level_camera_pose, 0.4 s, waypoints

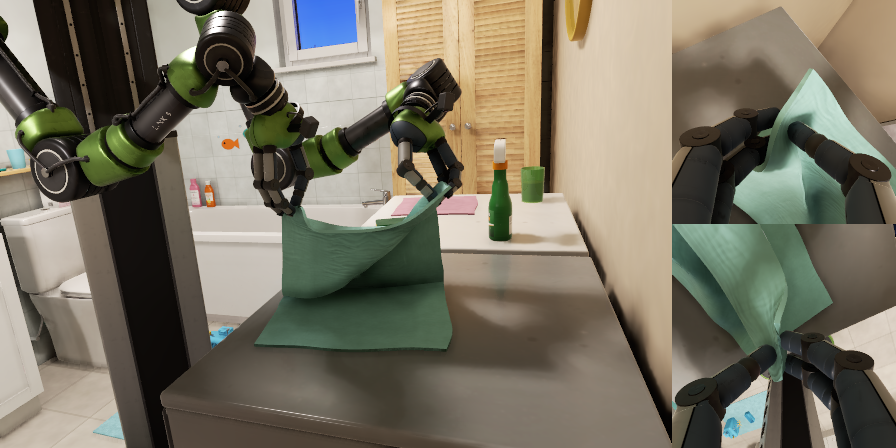R -87 143 713, 1 100 0, -67 0 -74, 2, tips 0 -15 146, 12 5 147, -12 5 148. L 137 142 697, 12 75 -65, -89 -21 -41, 1, tips 0 11 144, 12 -10 145, -12 -4 146. Camera 1191, -2 25 97, 100 9 0
R478536428501600500433500426002t500500500i500500500m500500500 L534536424512575435411479459001t500500500i500500500m500500500

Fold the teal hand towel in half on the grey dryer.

R479524443501600499432500427000t500510497i500494497m500491496 L535524435515564425414471457000t500497498i500501500m500504498
